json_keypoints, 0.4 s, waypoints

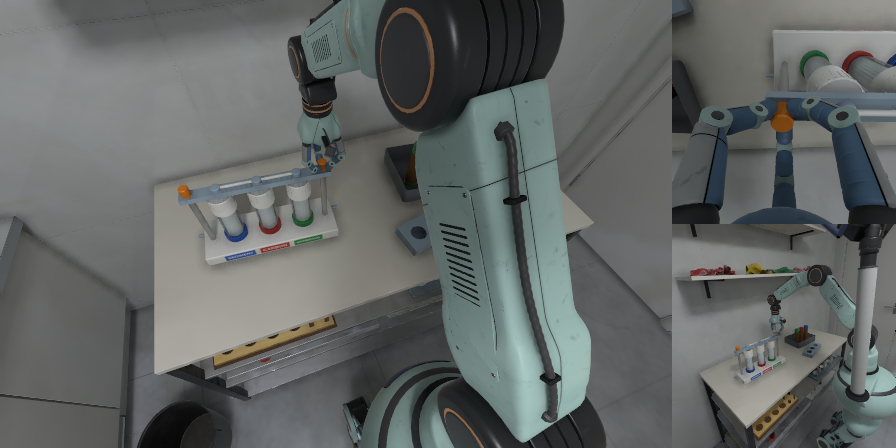R 550 46 238, 0 -1 -100, 55 84 -1, 13, tips 0 -16 144, 12 4 144, -13 8 145. Base. Head -19 55. Camera 38 187 746, 54 -19 -82, -33 -95 0
{"arm": {"points": [550.1, 47.3, 358.0, 541.3, 31.7, 238.2, 559.5, 59.6, 237.8], "thumb": [0.0, -15.6, 144.4], "index": [12.2, 4.4, 144.1], "middle": [-13.2, 8.1, 145.1]}, "base": [0.0, 0.0, 0.000], "head": [-0.333, 0.961]}

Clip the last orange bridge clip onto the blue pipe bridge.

{"arm": {"points": [550.9, 47.0, 360.7, 545.8, 37.0, 240.8, 556.7, 53.8, 240.6], "thumb": [0.0, -15.7, 143.4], "index": [11.4, 4.2, 144.2], "middle": [-13.0, 7.2, 145.1]}, "base": [-0.1, -0.1, 0.000]}
